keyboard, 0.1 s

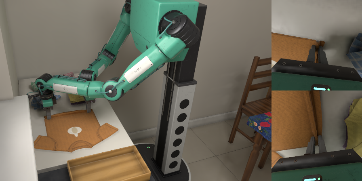R -215 839 1251, 0 100 0, -39 0 92, 11. L -415 839 1167, 0 100 1, -39 -1 92, 10. Base. Camera 1633, 3 49 87, 100 -7 0

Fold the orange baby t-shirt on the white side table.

R> x4 L> x4
